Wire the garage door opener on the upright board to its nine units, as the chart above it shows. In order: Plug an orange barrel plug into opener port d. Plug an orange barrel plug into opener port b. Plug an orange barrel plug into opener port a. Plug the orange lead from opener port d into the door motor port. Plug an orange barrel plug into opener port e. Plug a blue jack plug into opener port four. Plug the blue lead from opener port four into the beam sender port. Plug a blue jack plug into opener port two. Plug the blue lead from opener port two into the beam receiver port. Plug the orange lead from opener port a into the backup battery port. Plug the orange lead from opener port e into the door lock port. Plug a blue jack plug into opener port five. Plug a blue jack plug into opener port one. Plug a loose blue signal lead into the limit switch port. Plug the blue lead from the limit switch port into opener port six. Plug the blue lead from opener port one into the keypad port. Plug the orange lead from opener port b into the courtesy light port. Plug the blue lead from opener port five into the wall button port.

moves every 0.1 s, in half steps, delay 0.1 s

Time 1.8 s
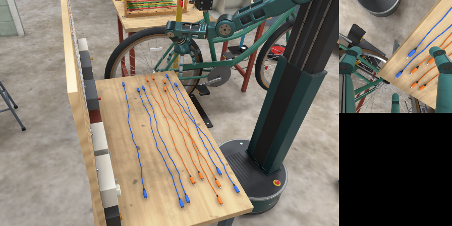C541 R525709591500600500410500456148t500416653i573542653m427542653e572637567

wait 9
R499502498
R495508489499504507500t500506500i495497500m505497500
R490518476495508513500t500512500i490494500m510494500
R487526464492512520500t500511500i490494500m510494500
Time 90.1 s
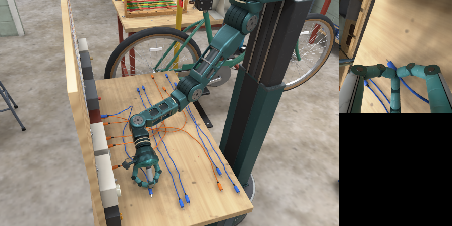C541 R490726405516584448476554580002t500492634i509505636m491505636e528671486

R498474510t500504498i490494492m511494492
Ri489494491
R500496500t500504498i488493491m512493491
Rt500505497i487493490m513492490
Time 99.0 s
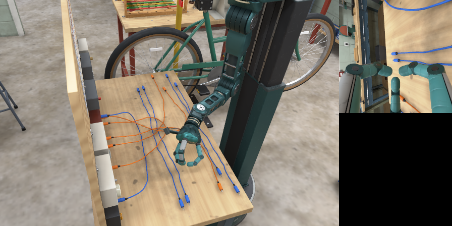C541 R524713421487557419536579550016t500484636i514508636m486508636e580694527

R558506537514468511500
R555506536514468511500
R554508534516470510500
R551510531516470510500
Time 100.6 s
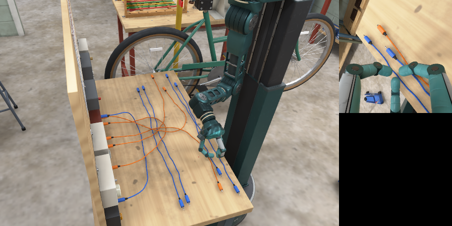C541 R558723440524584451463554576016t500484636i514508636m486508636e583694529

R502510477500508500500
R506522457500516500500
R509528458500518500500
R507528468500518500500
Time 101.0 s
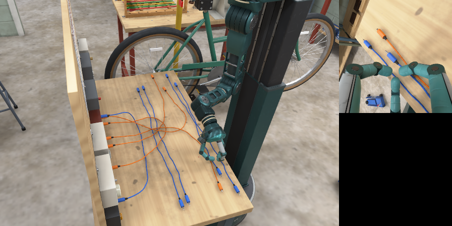C541 R558726436521584450468554578016t500484636i514508636m486508636e581694530

R503526483498512501500
R502522495t500503500i498499500m502499500
R501514497t500505500i496498500m504498500
R499506498i496498500m504498500
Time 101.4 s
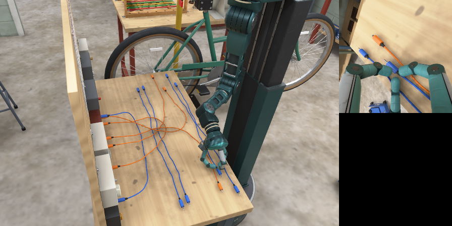C541 R559731431516584448475554580015t500485636i514508636m486508636e581694531

R499506498500500500500t500504500i496498500m504498500
Rt500504500i496498500m504498500
R499506498t500499500i499500500m504498500
Rt500501499i496498497m503498497
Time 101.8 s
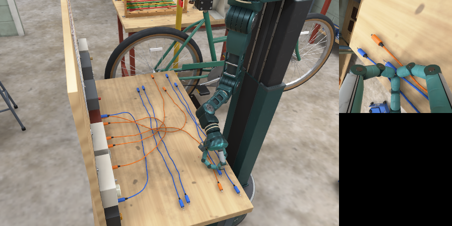C541 R559732431517584448475554580006t500490636i510506637m489506637e581694531

Rt500503498i494497495m506497495
Rt500504498i493496495
R497500499t500504498m507496495
R498494501i492495494m508496494
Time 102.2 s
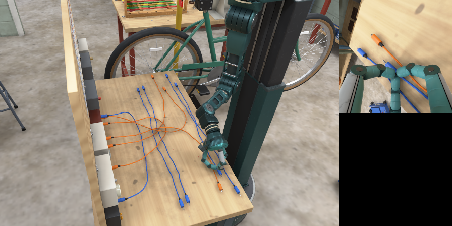C541 R559732431517584448475554580005t500491634i510506637m489506637e581694531

R497484504t500503499m508495494
R497474508t500503499i492495494m508495494
R497466512i491495493m509495494
R496462515t500503498i490494492m510495493
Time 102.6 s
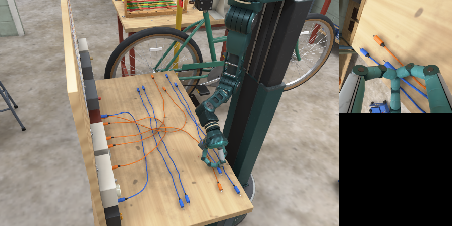C541 R559729432516584448475554580002t500494633i509505636m490506636e581694531

R497468512i490494493
R497476508
R497488504
R499496503
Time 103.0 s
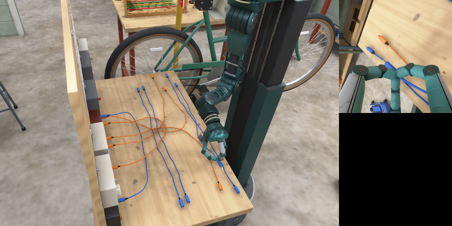C541 R558722435516584448475554580001t500494633i509505637m491505636e582693532

hold
hold
R509482496496502500500
R515462490490504503500
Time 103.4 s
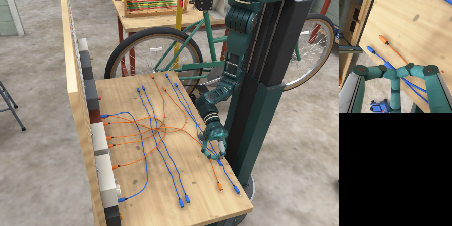C541 R558721435516584448475555580001t500494633i509505637m491505637e582693532

R507442479480506505500
R492430466470510506500
R479426461465512506500
R468426462465514506500t500504498i490494492m510494492
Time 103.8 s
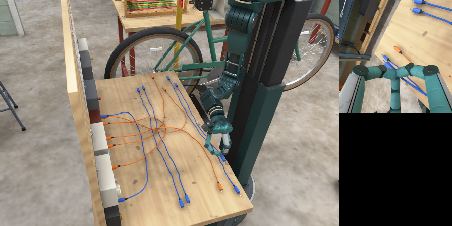C541 R558707429510574433477567571001t500494633i509505637m491505637e583693534

R461428465467516505500i489494491
R457430470467518505500
R450432475467520505500m511494492
R446434480470522506500t500505497i488493490m511493491
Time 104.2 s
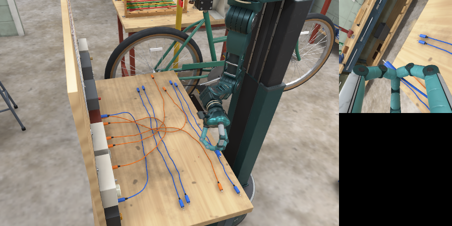C541 R549691421498555416482582554001t500494634i509505637m491505637e582693532

R439438485471524505500
R436440491472526502500t500506496i487492489m513493489
R430446498474528501500
R426448503476530501500
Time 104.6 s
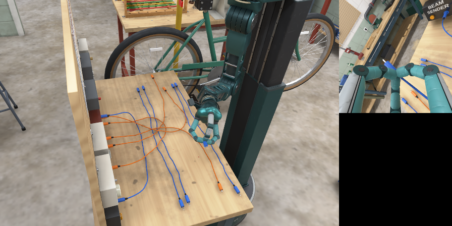C541 R535677418481536409489592538001t500494634i509505637m491505637e580694529

R422454509479532499500t500506496i486492489
R420462514481532498500
R418468519483534497500m513492489
R416474525486536494500
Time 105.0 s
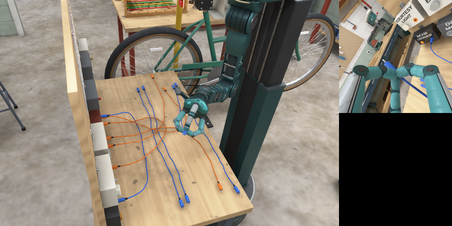C541 R517667420460522411498597525001t500494634i509505637m491505637e578694525

R416482529488536493500
R415492532491536491500
R415502536495536489500
R417506540496534487500
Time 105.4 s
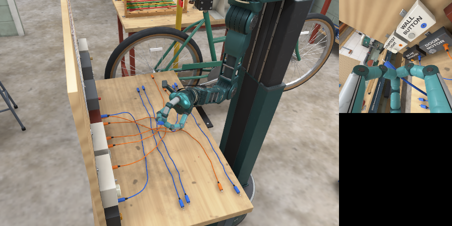C541 R497664427439519423510598516001t500494634i509505637m491505637e575694521

R422516542499534485500i486492488
R427524542504534480500
R430534543507532479500
R434540543509530478500
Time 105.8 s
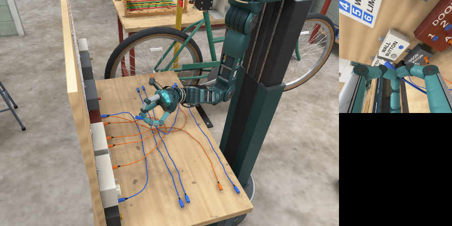C541 R480669436424528441526596512001t500494634i509505637m491505637e571694517

R441544544509528478500
R447550541512526474500
R453552540514522473500
R458556538516518472500
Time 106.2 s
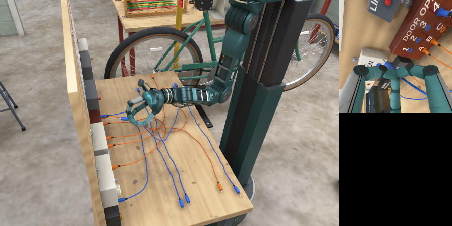C541 R467680446421547460546588512001t500494634i509505637m491505637e566693513

R464558535517516472500
R469560533518512469500
R474558528518508469500
R476552523517506472500
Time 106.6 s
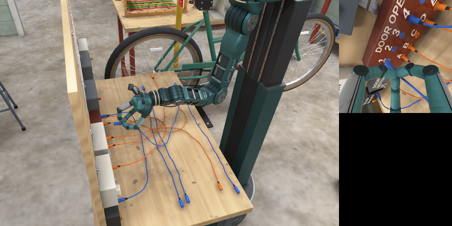C541 R459694454431568475565574518001t500494634i509505637m491505637e560692510

R478538515513504480500
R481524507507502488500
R490510503t500505497i488493490m512493490
R498502501t500504498i490494492m510494492
